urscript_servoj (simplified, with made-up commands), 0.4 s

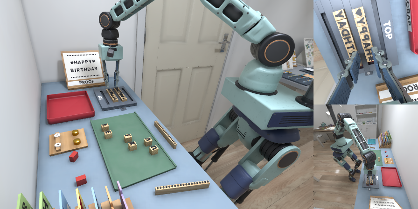R joints 21 54 -13 70 13 57 -142, 579 -294 72, 1 0 -100, 96 29 1, 28. Torso joints 358. Base. Camera 546 547 427, -21 -85 -48, -98 19 9
servoj([0.3648, 0.9485, -0.2248, 1.2223, 0.2198, 0.9873, -2.4870])
rq_move(203)
set_torso([0.358])
set_base([0.000, 0.000, 0.0000])

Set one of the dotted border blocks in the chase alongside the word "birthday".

servoj([0.2112, 0.7389, -0.2499, 1.6372, 0.2368, 0.7966, -2.4333])
